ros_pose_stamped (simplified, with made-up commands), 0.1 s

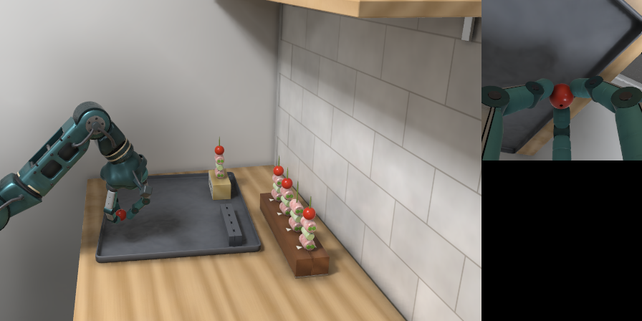R 343 94 72, -12 22 -97, -99 4 13, 21, tips 0 -19 152, 16 9 152, -17 10 152. Base. Camera 355 -980 587, 22 91 -35, 97 -24 1
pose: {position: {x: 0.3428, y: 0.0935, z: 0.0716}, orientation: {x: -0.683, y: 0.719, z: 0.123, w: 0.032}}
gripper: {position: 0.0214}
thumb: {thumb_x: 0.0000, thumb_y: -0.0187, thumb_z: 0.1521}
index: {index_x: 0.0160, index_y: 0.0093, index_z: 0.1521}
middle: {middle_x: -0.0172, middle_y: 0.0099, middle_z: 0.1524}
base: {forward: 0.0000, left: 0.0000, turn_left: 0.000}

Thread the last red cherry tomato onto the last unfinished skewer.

pose: {position: {x: 0.3944, y: 0.0873, z: 0.1036}, orientation: {x: -0.626, y: 0.769, z: 0.127, w: 0.025}}
gripper: {position: 0.0068}
thumb: {thumb_x: 0.0000, thumb_y: -0.0159, thumb_z: 0.1510}
index: {index_x: 0.0114, index_y: 0.0065, index_z: 0.1499}
middle: {middle_x: -0.0117, middle_y: 0.0072, middle_z: 0.1498}
